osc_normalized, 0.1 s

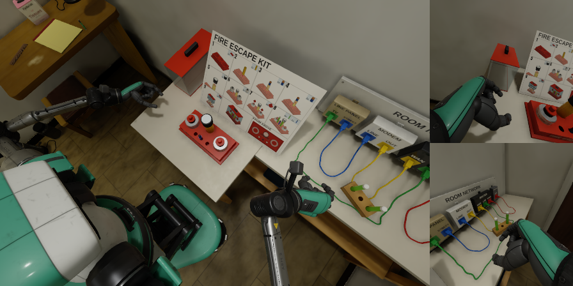R 568 -356 151, 62 11 -78, 22 -98 3, 19, tips 15 23 125, 16 71 126, 6 43 74, -10 40 66, -21 39 60. L 475 292 95, 30 -73 -61, -92 -38 -1, 28, tips 15 -17 124, 15 -76 125, 6 -43 74, -10 -40 66, -21 -39 59. Base. Camera 369 -243 754, 16 31 -94, 66 -74 -13

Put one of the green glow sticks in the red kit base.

[0.033, -0.145, -0.013, 0.022, -0.051, -0.004, 0.59, 0.000, 0.000, 0.000, 0.000, 0.000, 0.000, 0.000, 0.000, 0.000, 0.000, 0.000, 0.000, 0.000, 0.000, 0.000, 0.000, 0.000, 0.000, 0.000, 0.000, 0.000, 0.43, 0.000, 0.000, 0.000, 0.000, 0.000, 0.000, 0.000, 0.000, 0.000, 0.000, 0.000, 0.000, 0.000, 0.000, 0.000, 0.000, 0.000, 0.000]
